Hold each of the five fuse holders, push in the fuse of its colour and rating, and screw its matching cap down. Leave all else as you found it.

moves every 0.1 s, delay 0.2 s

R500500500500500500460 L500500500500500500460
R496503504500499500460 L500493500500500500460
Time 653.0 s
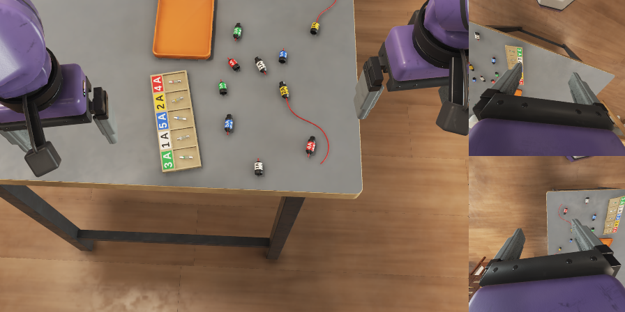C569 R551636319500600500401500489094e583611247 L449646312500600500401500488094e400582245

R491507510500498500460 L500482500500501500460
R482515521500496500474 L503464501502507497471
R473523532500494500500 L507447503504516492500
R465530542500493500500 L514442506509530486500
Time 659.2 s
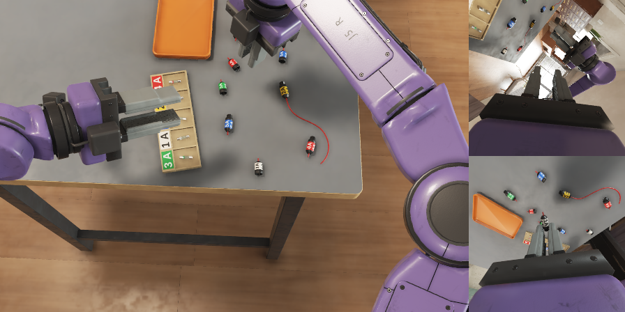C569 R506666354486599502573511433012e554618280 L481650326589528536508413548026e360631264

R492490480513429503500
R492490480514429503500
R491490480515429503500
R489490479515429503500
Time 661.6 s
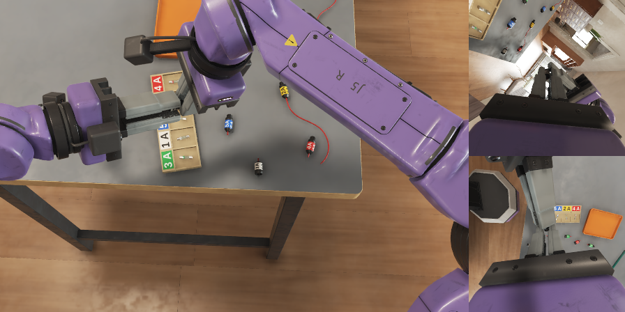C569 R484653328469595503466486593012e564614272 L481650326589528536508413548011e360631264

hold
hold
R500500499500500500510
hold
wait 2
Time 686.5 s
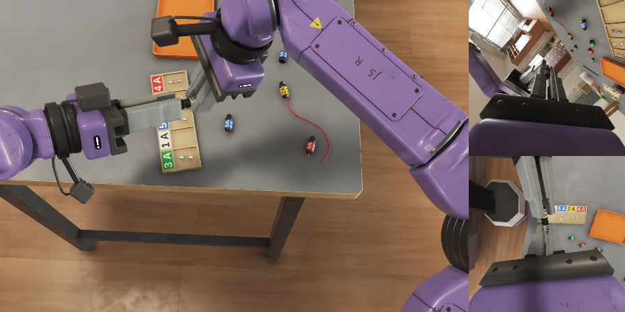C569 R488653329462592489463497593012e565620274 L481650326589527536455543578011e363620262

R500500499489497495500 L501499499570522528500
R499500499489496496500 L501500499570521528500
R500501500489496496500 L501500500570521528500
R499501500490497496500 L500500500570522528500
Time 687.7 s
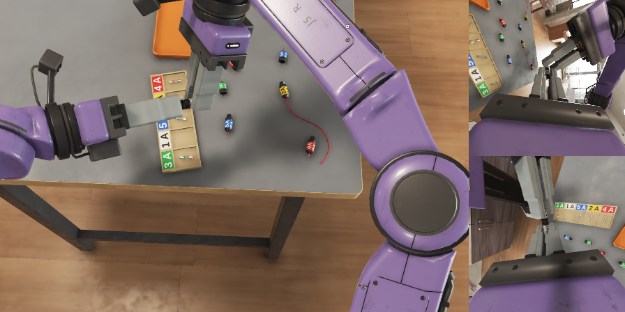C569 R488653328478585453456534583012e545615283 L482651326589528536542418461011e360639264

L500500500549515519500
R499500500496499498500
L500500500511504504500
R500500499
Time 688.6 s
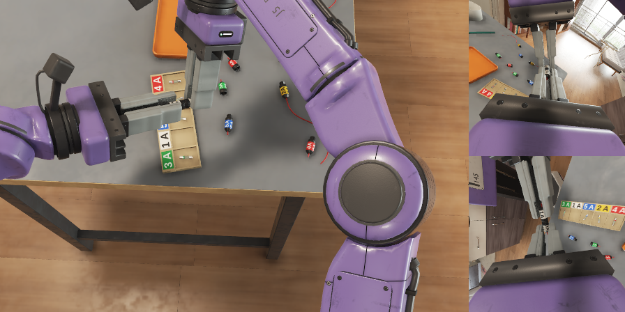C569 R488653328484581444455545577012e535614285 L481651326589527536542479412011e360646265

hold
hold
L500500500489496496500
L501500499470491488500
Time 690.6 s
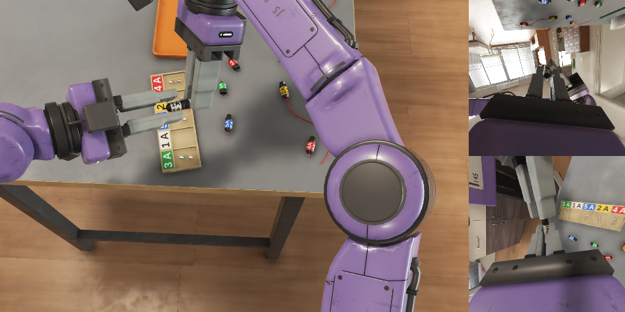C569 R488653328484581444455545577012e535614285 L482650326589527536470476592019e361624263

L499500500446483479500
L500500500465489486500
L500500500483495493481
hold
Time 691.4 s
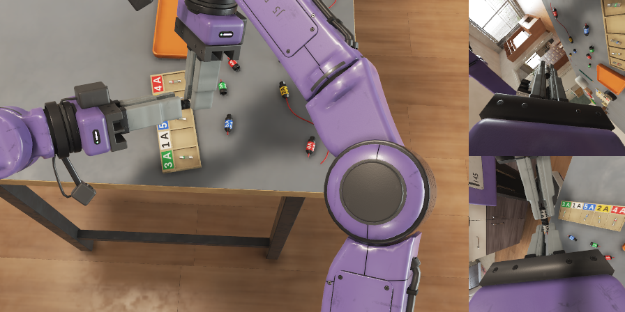C569 R488653328484581443455545577012e535614285 L481650326589527536455562564011e363619262

L500500500522507509500
L500500500544514518500
L500500499563519526500
L500500499570521528500
L500500499572521529500
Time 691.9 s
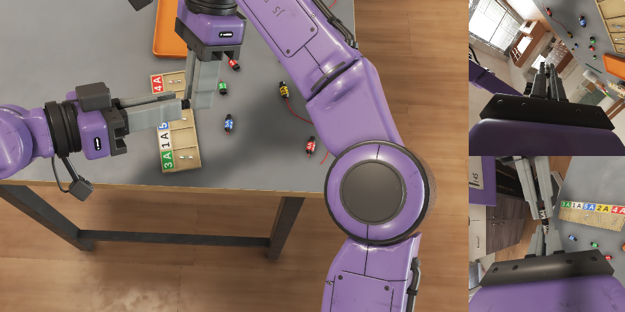C569 R488653328484581444455545577012e535614285 L481650326589527536456538581011e362620262

L500500499572522529500e495519502
L500500500572522529500
L500500500572522529500
L500500501572522528500
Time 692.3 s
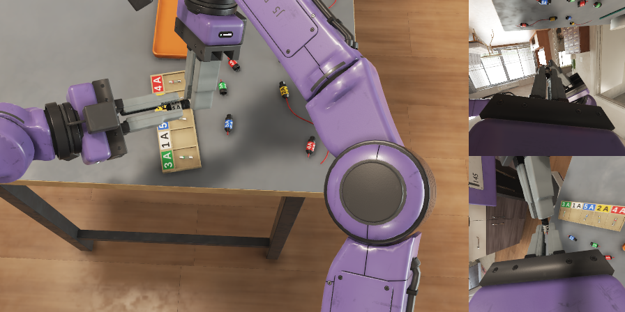C569 R488653328484581444455545577012e535614285 L482650326589527536478456587011e361624263

L499500500572522528500
L499500501572522528500
L499500501572522529500
L499500501572522529500
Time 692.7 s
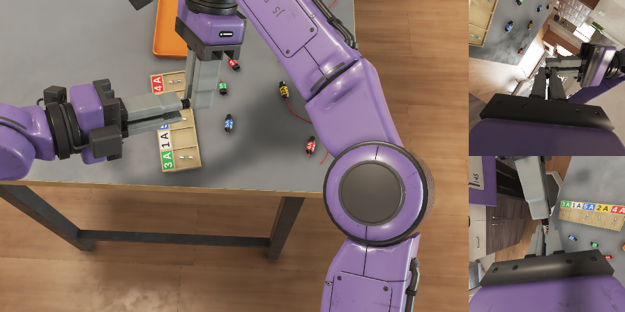C569 R488653328484581444455545577012e535614285 L482651326589528536517406530011e360633264

L500500501572522528500e500527500
L500500501573522528500
L500500501569521527500
L499499501551515520500
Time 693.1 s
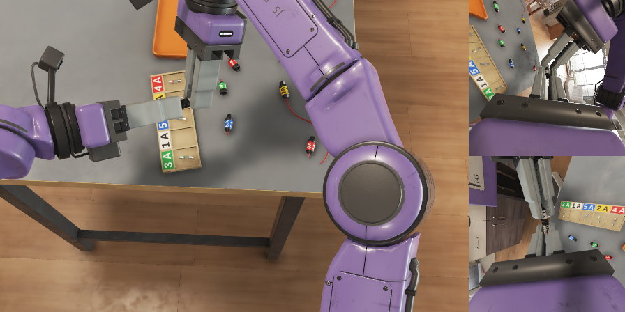C569 R488653328484581444455545577012e535614285 L482651326589528536544425451011e360641264

L500499500529509511500
hold
hold
hold
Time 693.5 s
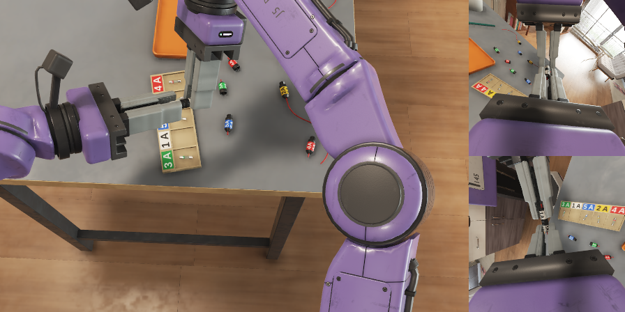C569 R488653328484581444455545577012e535614285 L481651326589528536544471415011e360646265

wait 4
L500500500501500500513
hold
hold
hold
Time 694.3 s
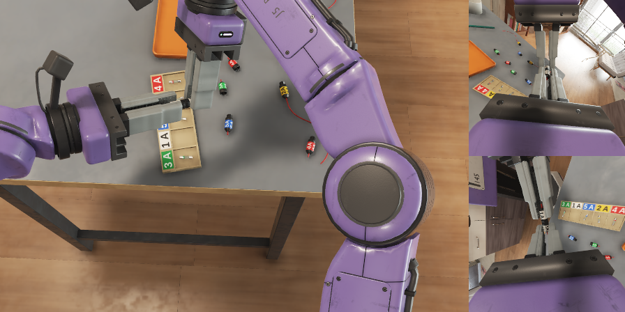C569 R488653328484581444455545577012e535614285 L482651326589527536543472414023e360646265

L496499498497500499500
L489496495491500497500
L483495494479498493500e488505491
L482495493465497489503e490507492
R505502501501498501500 L485497495450496485500
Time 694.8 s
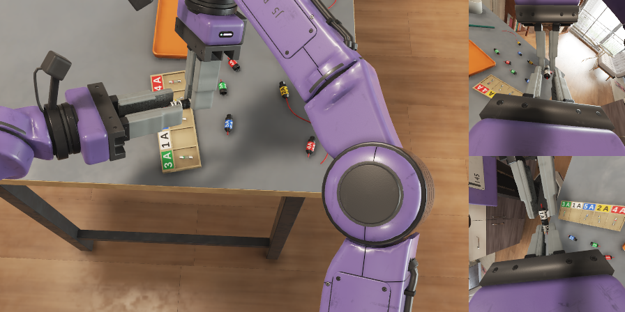C569 R488653328484581444455545577012e535614285 L481651326589527536543471415024e359646264

R514505503503495502500 L489498496440495483500
R524510503509486506500 L492499498433494484500
R532515500517474511500 L494499498431494486500
R535521495523461514500 L495499498429494488500
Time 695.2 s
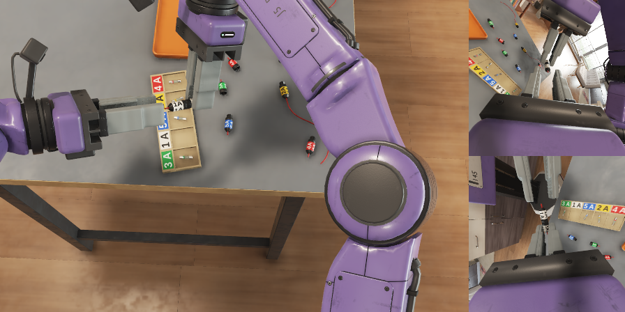C569 R489654328485581444453544577012e536614285 L475649324592529527539430440027e357648262

R535527491528451516500 L496499498429494491500
R532534489529445514500e558511476 L497499499428494494500e510489508
R530544488528442511500 L496500500428494497500
R525551489524447507500 L497500501428494500500
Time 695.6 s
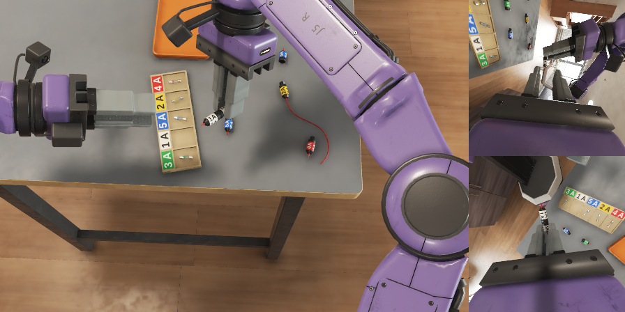C569 R499660328490590458424521562012e550614280 L473649323595529510528405510027e358645263

R518555491518459504500 L497500501428493503500
R511551493512473502500 L498500501428494506500
R505543496507485500500 L498501501428494509500
R502533498 L498501501429494512500
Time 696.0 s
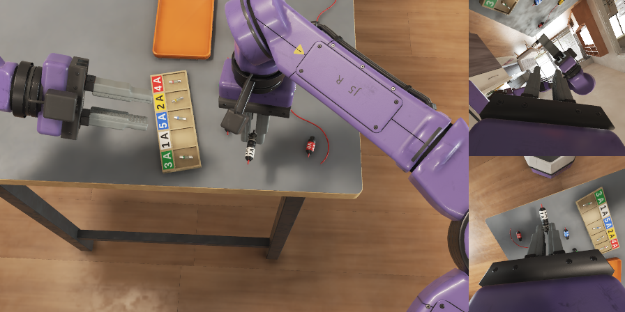C569 R508675324499598482401501512012e566620273 L472649323596528494523440577027e362640266

R501523499 L499501501429494515500e525488511
R501515500 L499500501430494518500
R500509500 L499501500431495520500
R500506500 L499501500432495523500
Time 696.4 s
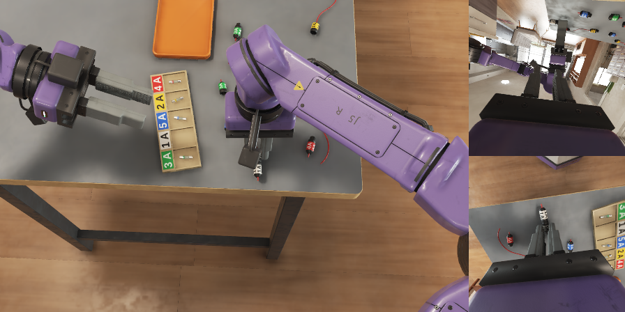C569 R509686323501599488400500499012e569624272 L472650324594528480520505598027e369635269

L500502501434496525500
L500501501438496526500
L501501501445497525500
L500501501456498521500
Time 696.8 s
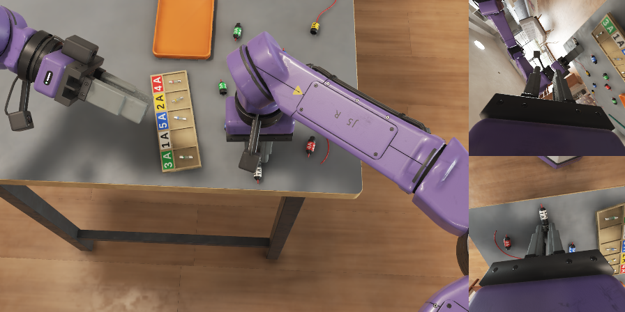C569 R509690323501599488400501499012e569625273 L471650324589526462503580560027e379632273

L500501500468499516500
L500501500479499511500
hold
hold
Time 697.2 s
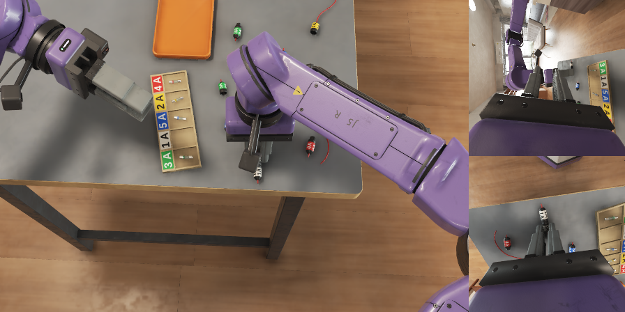C569 R509690323501599488400500499012e569625273 L471650324584523451480597512027e389633276

hold
hold
hold
R500500500500500500510
R500500500500500500509
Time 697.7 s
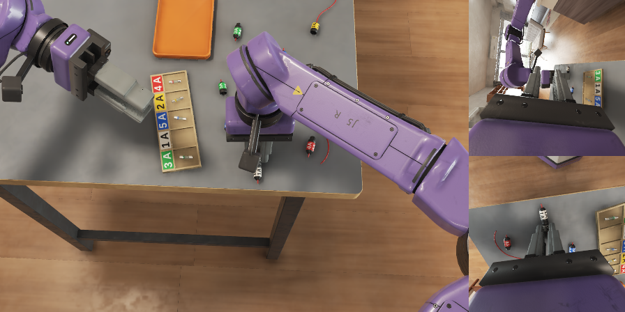C569 R509690323501599488400501499012e569625273 L472651324583523449474597502027e391633276

hold
hold
R500495499
R500485499
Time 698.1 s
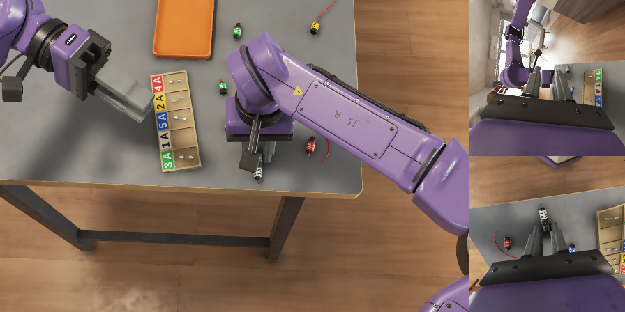C569 R509690324501599488400501499021e569625273 L472651324583523449474597502027e391633276

R504471501501501500508
R510457504502503499500
R525453509506508497500
R543460515510515495500e517491479
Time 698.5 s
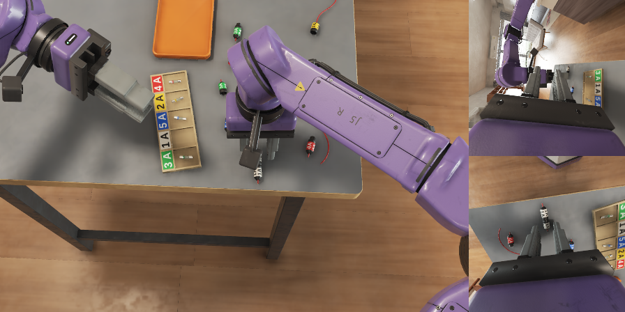C569 R510685324501599488400501499029e569623272 L472651324583523449474597502027e391633276

R555479518513519494500
R557501518513520494500
R546517515510516495500
R529524510507510497500
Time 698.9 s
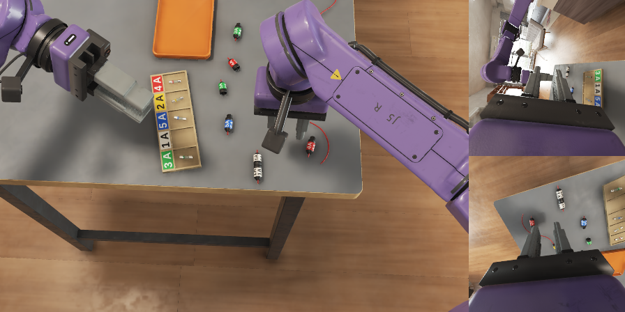C569 R522673328504600498401504515029e574620266 L471651324583523449475597502027e391633276

R514521505
hold
hold
hold
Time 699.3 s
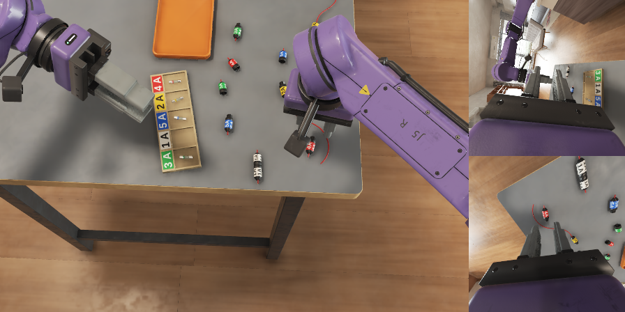C569 R532680331507600505404506526029e579624262 L472651324583523449474597502027e391633276

hold
R500500500
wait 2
R500504500500500500492
R500508500
R500514500
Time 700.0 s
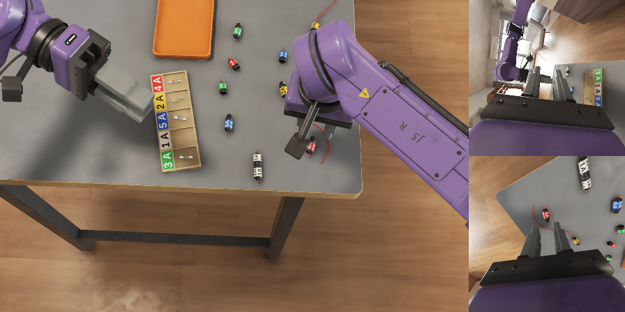C569 R532681331507600506404506526029e579624262 L472651324583523449474597502027e391633276

R500516500
R500517499
R500516500
R500514500
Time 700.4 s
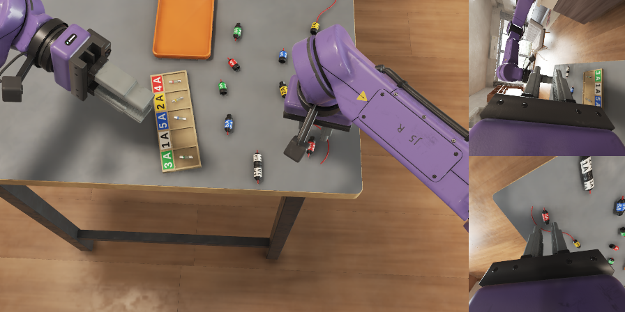C569 R532684331508600505404506526021e579625262 L472651324583523449474597502027e391633276

R500511500
hold
hold
R500501500
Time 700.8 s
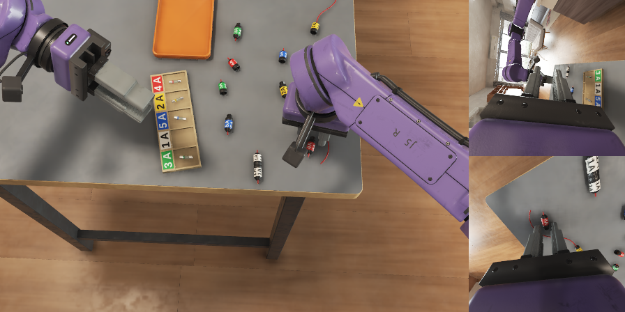C569 R532689331507600505404506526021e580627262 L472651324583523449474597502027e391633276

hold
hold
R500500500500500500480
hold
hold
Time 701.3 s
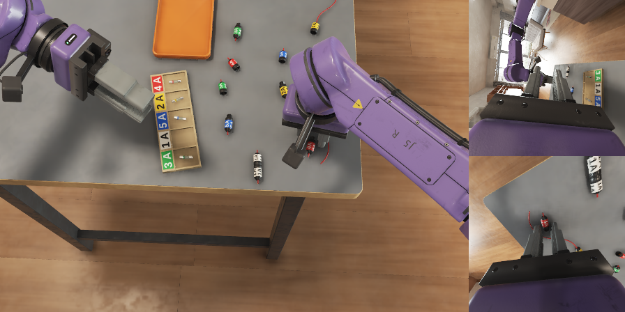C569 R532690331507600505404506526021e580627262 L472651324583523449474597502027e391633276

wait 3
R499490499500501500500 L498499499501500502500
R498478498499503501500 L496499498503500503500
R490462495496512504500 L494498497504500504500
R480451490492523508500 L494498497504500503500
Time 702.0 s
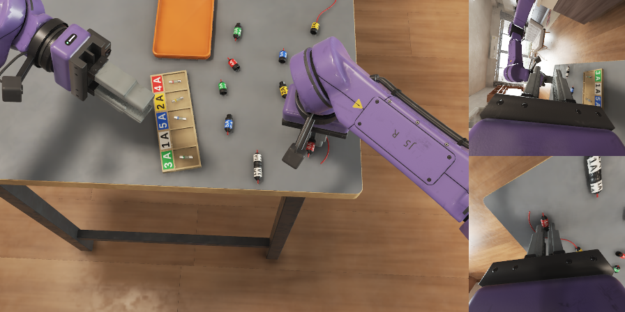C569 R532689331507600505404506526012e580627262 L472651324583523449474597502027e391633276

R467449484487538511500 L495499498
R456453479481549514500
R448461477476556513500e484497517
R444468477471559512500
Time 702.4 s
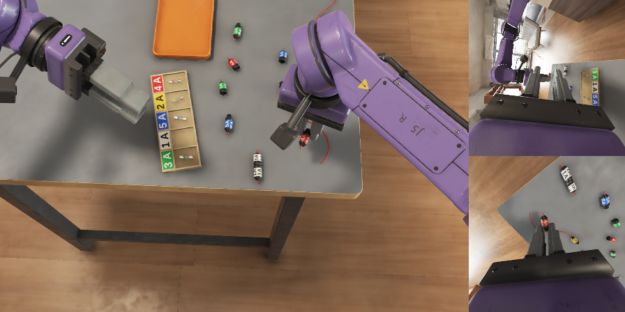C569 R528676329501600498411502545012e578623263 L470650324582528450471595506027e388630275

R440473478467559508500
R437476479464558505500
R432477482461555502500
R429478486460552499500
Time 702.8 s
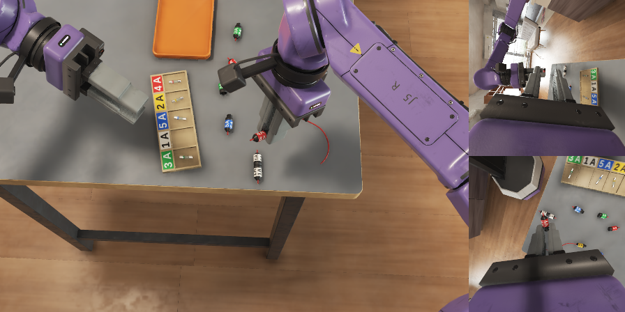C569 R511665322480595476453512587012e572622269 L470650324582529451471595506027e388630275

R431479494463543498500
R437482501470533497500
R450485507480521498500
R462489509488512499500
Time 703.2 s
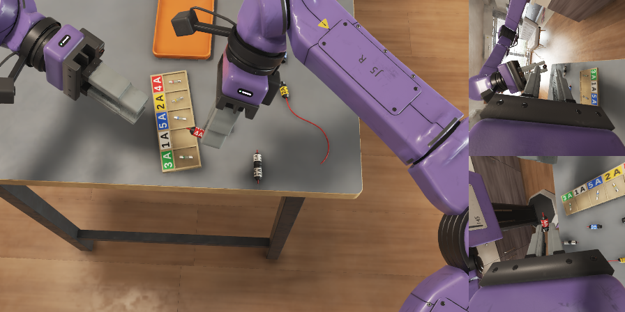C569 R490657317460581456505550587012e564624276 L470650323582529451471595506027e388630275

R474492509
R482495508
R489497506
R493499504
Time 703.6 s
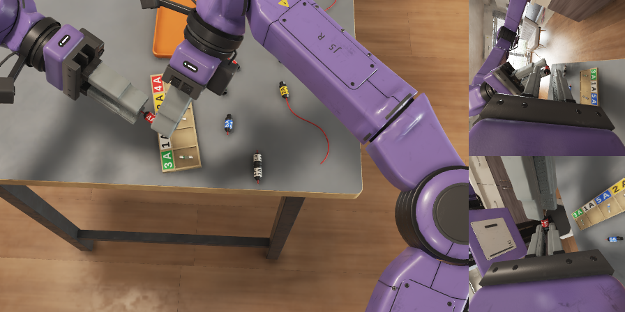C569 R476653319453573450521564574012e554624282 L470650324582529450471595506027e388630275

hold
hold
hold
hold
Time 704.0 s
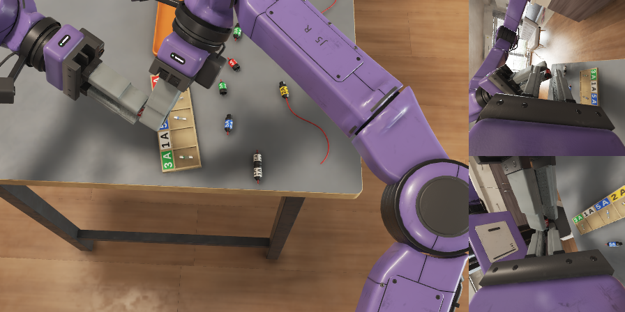C569 R473652321453572450522565573012e551624284 L470650324582529450471595506027e388630275

L500500500500500500473
hold
R500500500
hold
hold
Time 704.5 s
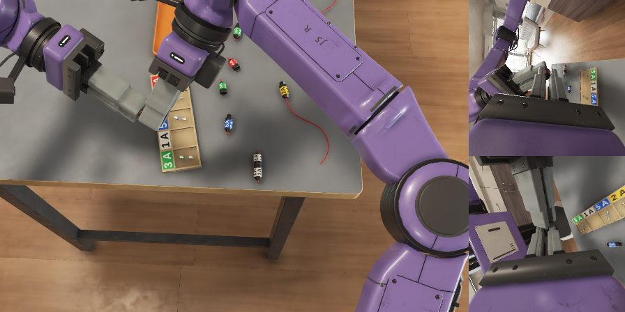C569 R473652321453572450521565573012e551624284 L469650324582529450471595506011e388630275

L500499499
hold
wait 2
R500500500500500500510
hold
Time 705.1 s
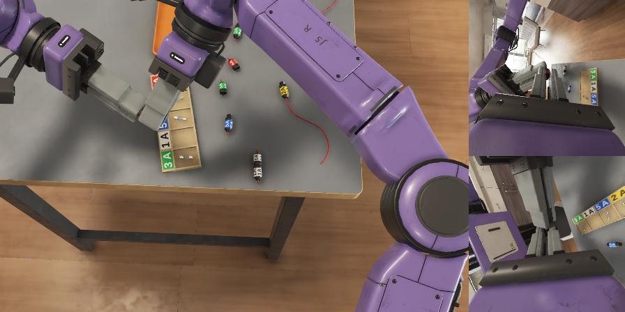C569 R473652321453572450521565573012e551624284 L469650323582529451470595506011e388630275

hold
L500500500
R501499500500500500507
R509495502
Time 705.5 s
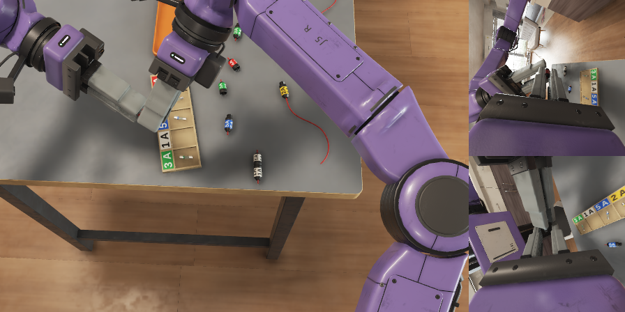C569 R473652321453572450521565573022e551624284 L470650323582528450471595506011e388630275

R518491506502500501500
R528492520507498508500
R531497534514496517500
R522514551524494527500
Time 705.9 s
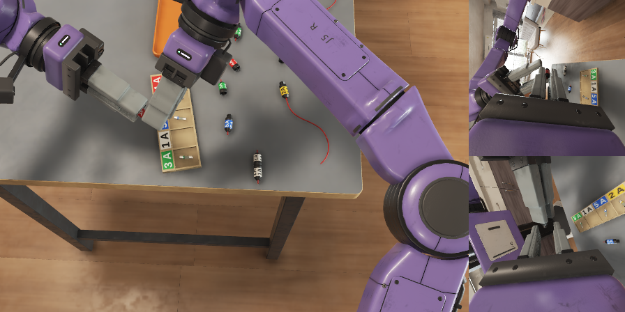C569 R475651321453573450521564573029e552623283 L469650323582528450471595506011e388630275

R508531561532493534500
R493546565538493535500
R484553562539494533500
R481555554536497527500
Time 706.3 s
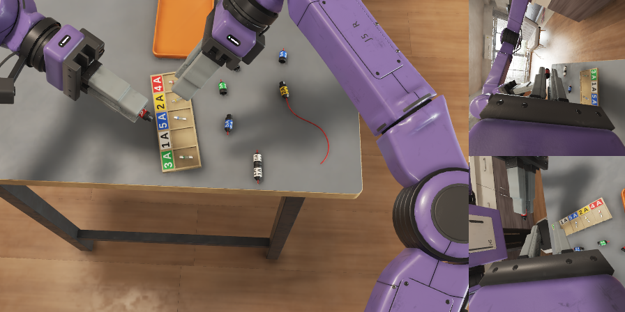C569 R482655337435567464499547588029e555628283 L470650323582529451471595506011e388630275

R482553543531499521500
R487545529522500514500
R492535516513501508500
R496521507
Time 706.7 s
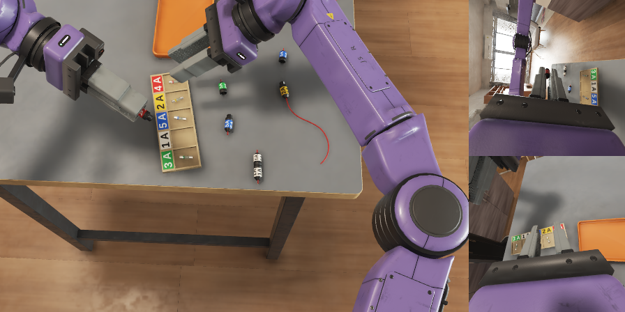C569 R476672354418555484486509599029e554642285 L470650324582529451471595506011e388630275

R498511502
hold
hold
hold
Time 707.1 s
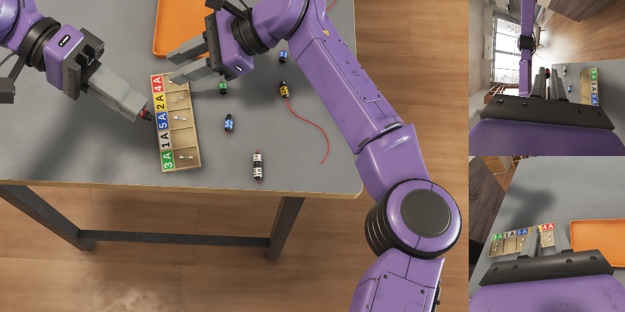C569 R475679356415552488487500599029e553648285 L470650323582529450471595506011e388630275

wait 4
R500503500500499500481
R500507500
R499511500
R499514501
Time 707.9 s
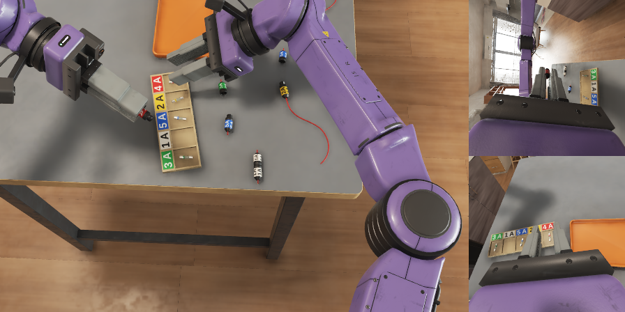C569 R475679356415552488487500599012e553648285 L470650323582529450471595506011e388630275

R499514500
R500514500
R500511500
R500509500
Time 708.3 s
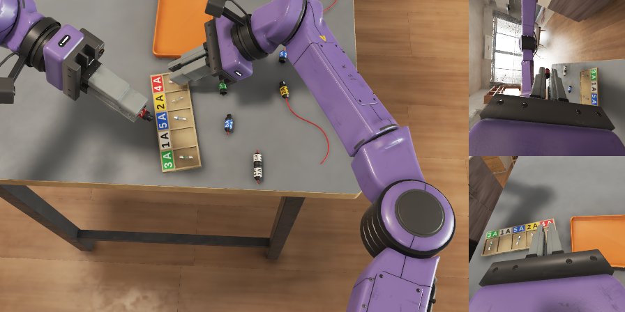C569 R475684357416552488486500599009e552650285 L470650323582529450471595506011e388630275

hold
hold
hold
hold
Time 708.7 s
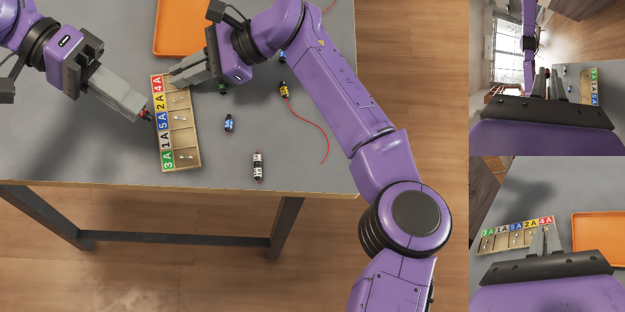C569 R475686357415552488486500599009e552651285 L470650323582529450471595506011e388630275

R500500500500500500497
hold
R500500500500500500497
hold
hold
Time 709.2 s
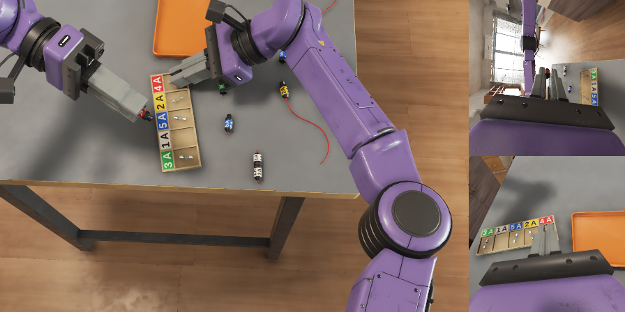C569 R475686356415552488486500599005e552651285 L470650323582529450471595506011e388630275

R500500500500500500505
hold
hold
hold
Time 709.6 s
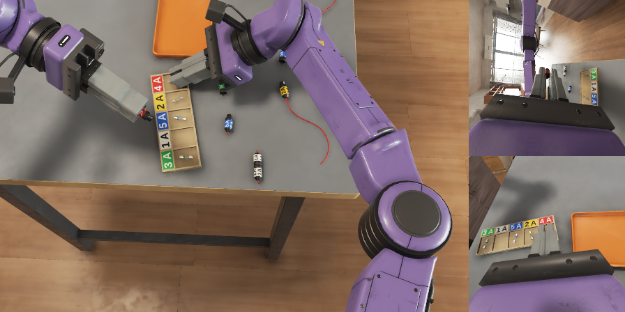C569 R475686357415552488486500599004e552651285 L470650323582529450471595506011e388630275

hold
R500491499
R501480497500501500500
R504463490499504502500
R507452480498508503500
R513449466496514506500
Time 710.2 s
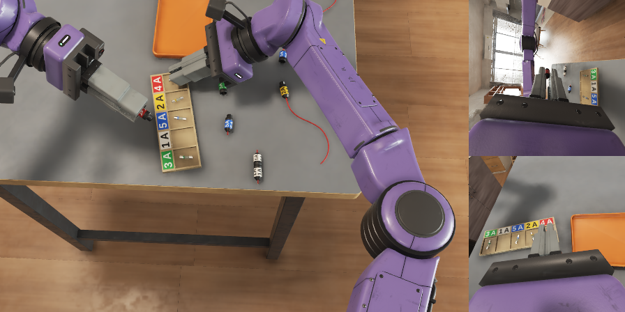C569 R475683356415552488487500599004e553650285 L470650324582528450471595506011e388630275

R517451452494520509500
R519458441492524512500
R519462435491527514500
R517467432490528517500
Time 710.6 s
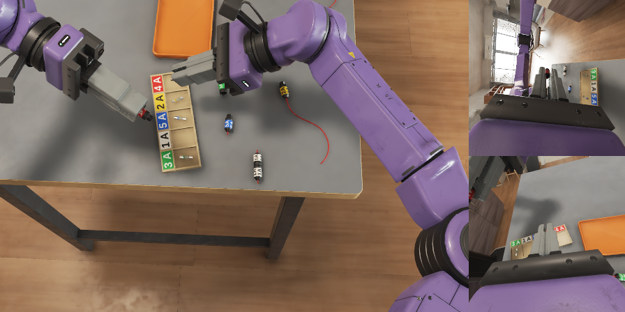C569 R478670348412548498499503600004e568647276 L469650324582528450471595506011e388630275

R513470432489528518500
R502473443490525518500
R491475458491520516500
R483480478494513512500
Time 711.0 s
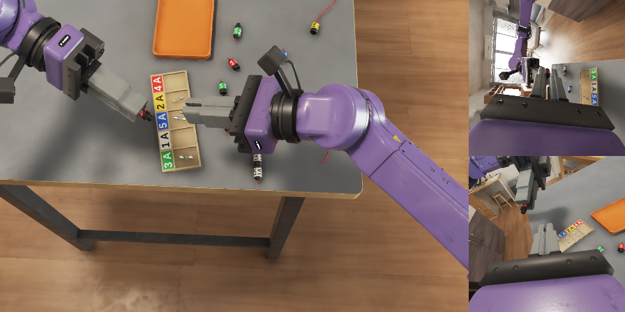C569 R484658326409532525531517593004e588645252 L470650323582528450471595506011e388630275

R481486494
R486492502
hold
hold
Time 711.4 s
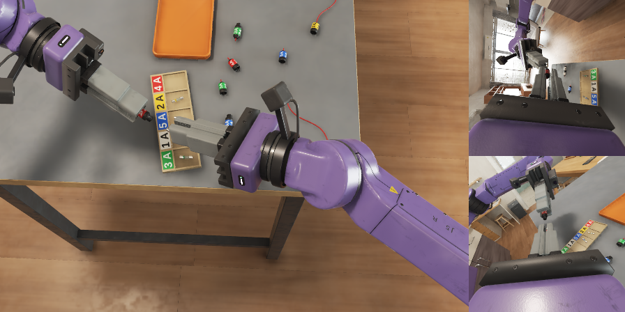C569 R480652318410523536542527587004e592643242 L469650323582529450471595506011e388630275

hold
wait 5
R498499501
R496498502
R494497503
